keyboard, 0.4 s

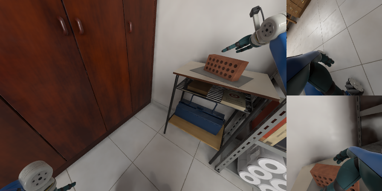R 467 88 553, -26 58 77, 95 0 33, 88, tips 15 -5 124, 21 98 126, 4 98 125. L -346 636 84, 30 91 29, 14 -34 93, 96, tips 15 12 123, 21 -106 124, 4 -106 125. Base. Head 0 34. Camera 999, 0 57 82, 100 0 0

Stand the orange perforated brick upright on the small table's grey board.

R> a45 r22 s53 x1
